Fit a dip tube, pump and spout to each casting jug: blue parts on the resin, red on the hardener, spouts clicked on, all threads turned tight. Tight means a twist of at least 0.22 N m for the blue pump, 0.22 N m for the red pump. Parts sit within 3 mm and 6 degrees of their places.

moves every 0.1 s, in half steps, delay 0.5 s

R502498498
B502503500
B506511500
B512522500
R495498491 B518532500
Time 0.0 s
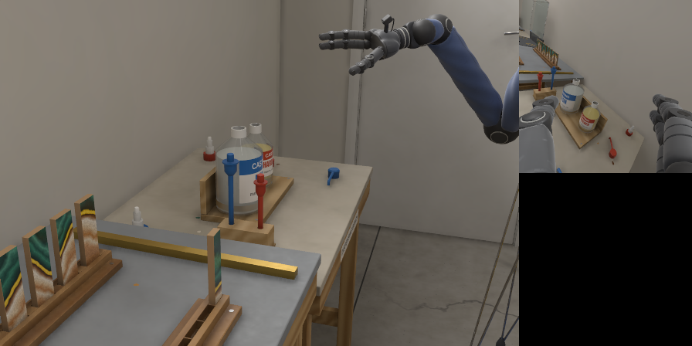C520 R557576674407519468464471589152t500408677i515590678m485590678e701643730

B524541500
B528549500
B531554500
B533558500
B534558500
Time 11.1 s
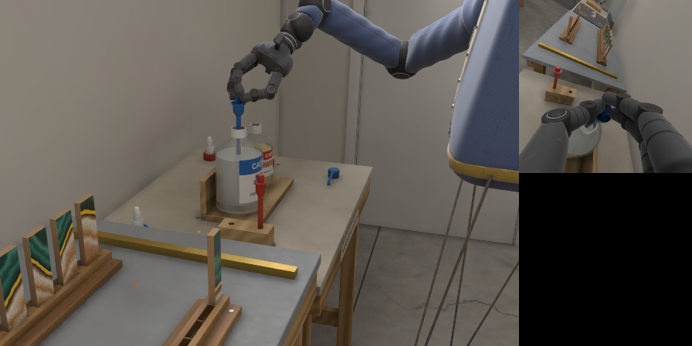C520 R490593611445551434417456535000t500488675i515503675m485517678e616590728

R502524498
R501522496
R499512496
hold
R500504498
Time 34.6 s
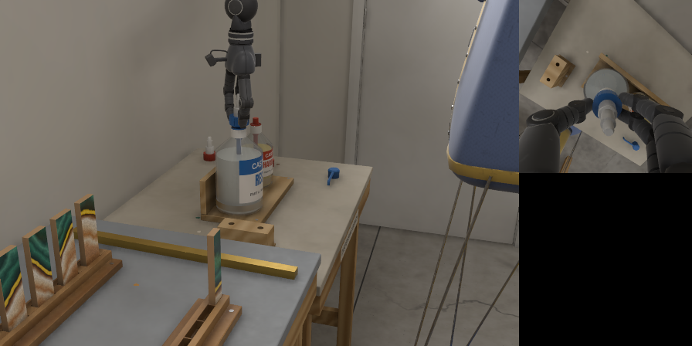C520 R488604611499600501474499597038t500470676i515531678m485530678e551472688

hold
R502500498
R504502497
R502504498
R502504498500506500500
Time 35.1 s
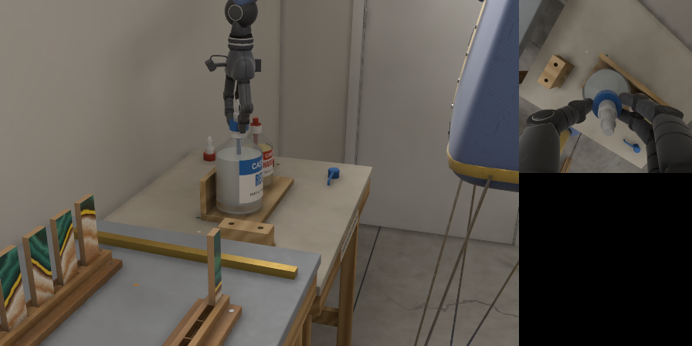C520 R488606611498600501474499597038t500470676i515531678m485530678e550473688

R504502497500534500500
R501502496500564500500
R502502498500588500500e493528507
R502502498500596500500
R502502498500602500500
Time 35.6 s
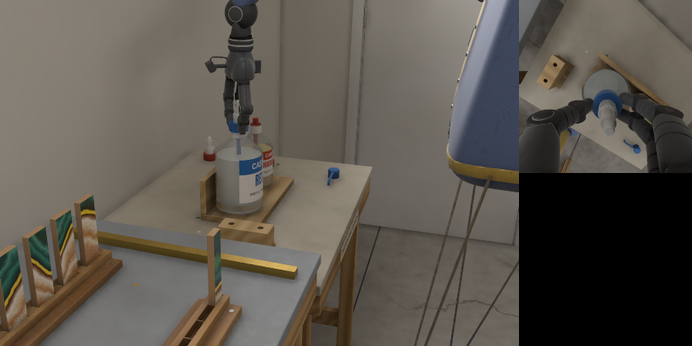C520 R488607611498600501476499597038t500470676i515531678m485530678e550473688

R502502498500604500500e493532511
R502502500500604500500
R502502500500600500500i500485496m500488497
R502502500498602500500e498532512
R502502500498602500500
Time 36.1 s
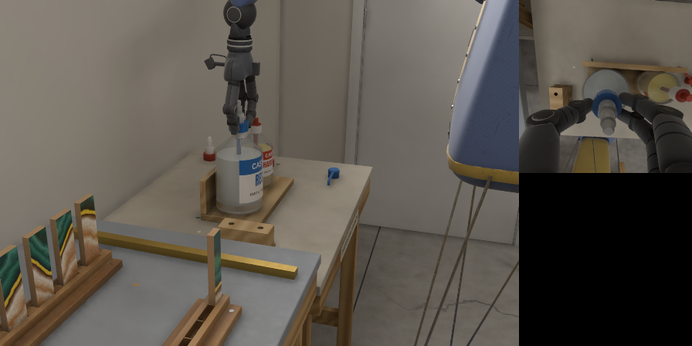C520 R488607611499600502539499592038t500470676i515531678m485529678e549478689

R504502501500602500500
R504502501500602500500e497530510
R504502501500604500500
R504502501500604500500
R504502501500602500500e500530512
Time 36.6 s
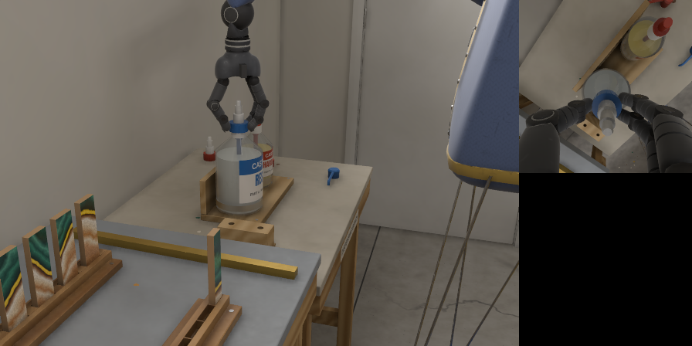C520 R487607611500600501599500516038t500469676i515530677m485529677e548486693

R506502501500600500500
R506502501500600500500
R506502501500600498500e503512508
R506502501500598500500e504486499
R508502499500594500500e505492503
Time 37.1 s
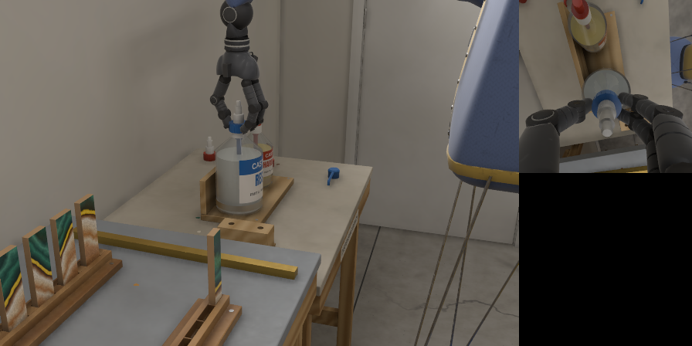C520 R487607612501600500572500431038t500469676i515530677m485529677e548493696

R508502499500598500500e503514510
R508502499498600500500e504524512
R508502499500598500500e501524510
R508502497500596500500e502494500
R508502497500594500500e502488498
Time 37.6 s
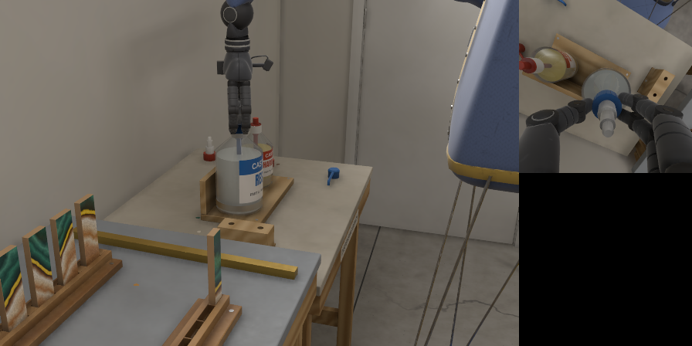C520 R488607612501600500492500400038t500470676i515530677m485530678e549493697

R507502495500596500500e503504506
R505502495498596498500e500506502
R505502495498590498500e502460486
R505502495500574500500e501448480
R505502495500542500500
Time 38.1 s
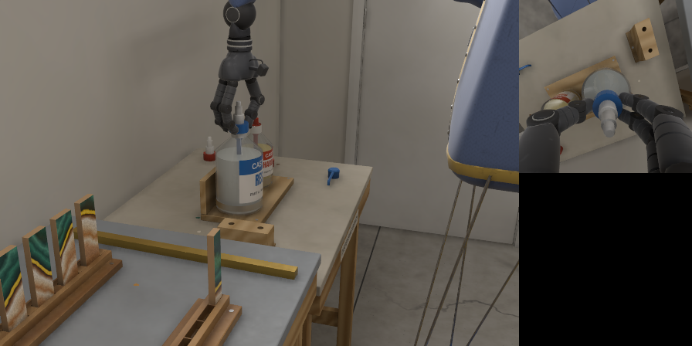C520 R488608612499600499419499442038t500471676i515532678m485531678e549494698

R504502497
hold
hold
Rt500509497i500490497m500491498
Rt500502500i500498500m500498500
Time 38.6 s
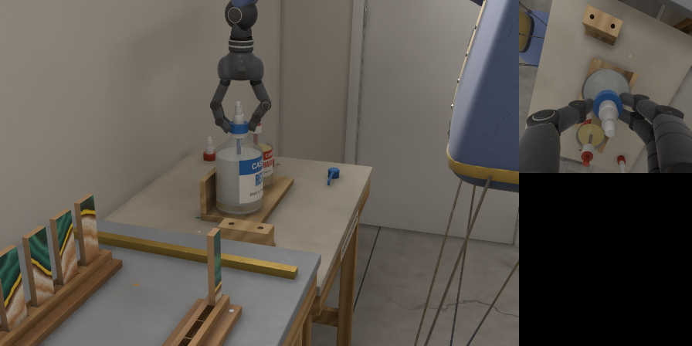C520 R489608612499600499400499506038t500471676i515532678m485531678e550487695

Rt500499500i500501500m500501500
R504500497502496500500t500498500i500502500m500502500
R502500498502466500500t500496500i500503500m500503500
R500498500502434500500t500494500i500504500m500504500e501484494
R500496500500414498500m500504500
R500494500500404500500t500496500i500501500m500502500e503476492
R500496500502402500500i500499500
R498496500502404500500
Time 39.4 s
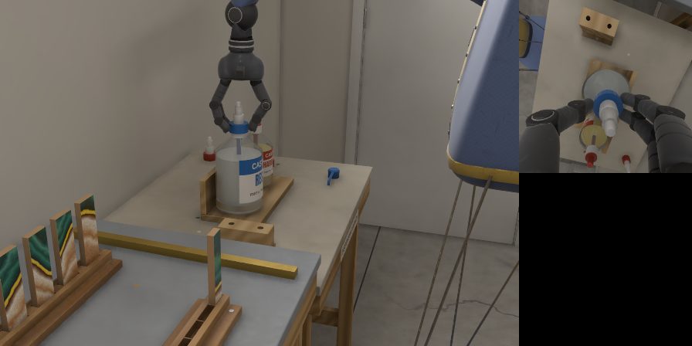C520 R489608612499600499400499503043t500469676i515535678m485533678e550487695

R498498498502404500500e498478484
R498498498502400500500
R497496496500398500500e499472482
R499498496500398500500
R497496496500398500500
